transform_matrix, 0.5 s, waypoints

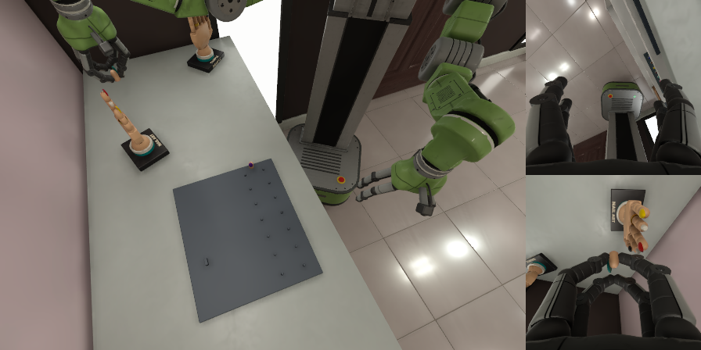R 464 -616 258, -10 -20 -97, 85 -53 2, 8, tips 19 -11 146, 18 13 146, -18 6 146, -18 -4 145. L 562 106 101, 0 0 -100, 0 -100 0, 126, tips 18 74 147, 18 -74 147, -18 -74 147, -18 74 147. Base. Camera 861 -134 638, -47 -13 -87, -24 97 -1
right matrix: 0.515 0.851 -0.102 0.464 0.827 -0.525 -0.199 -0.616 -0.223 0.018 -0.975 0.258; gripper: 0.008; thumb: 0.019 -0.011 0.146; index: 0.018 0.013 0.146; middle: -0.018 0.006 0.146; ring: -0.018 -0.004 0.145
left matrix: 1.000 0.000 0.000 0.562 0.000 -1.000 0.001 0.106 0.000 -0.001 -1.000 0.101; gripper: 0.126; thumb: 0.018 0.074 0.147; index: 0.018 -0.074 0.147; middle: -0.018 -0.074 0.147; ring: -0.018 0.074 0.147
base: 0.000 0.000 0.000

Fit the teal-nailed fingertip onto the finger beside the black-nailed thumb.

right matrix: 0.727 0.652 -0.216 0.492 0.625 -0.758 -0.185 -0.650 -0.285 0.000 -0.959 0.269; gripper: 0.000; thumb: 0.019 0.002 0.141; index: 0.018 -0.006 0.137; middle: -0.018 -0.011 0.137; ring: -0.018 0.013 0.137
